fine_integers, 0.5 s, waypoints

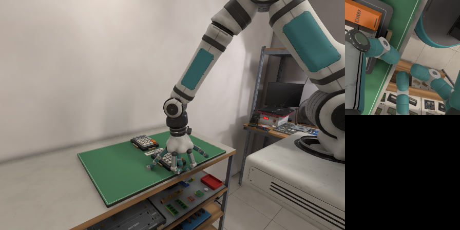R 423 181 29, -7 -13 -99, -88 47 0, 22, tips 0 -19 133, 113 -36 129, 11 15 132, -11 15 133, -113 -37 129. Base. Camera -27 583 415, 76 -58 -27, -60 -80 4
42327,18090,2876,15533,-25780,1181,2172,0,-1921,13272,11293,-3623,12894,1097,1501,13237,-1089,1531,13297,-11291,-3733,12876,0,0,0

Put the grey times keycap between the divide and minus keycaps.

42447,18368,5300,15419,-25797,1186,2204,0,-1902,13257,11301,-3620,12886,1104,1510,13233,-1101,1536,13292,-11175,-3597,13032,4,7,1
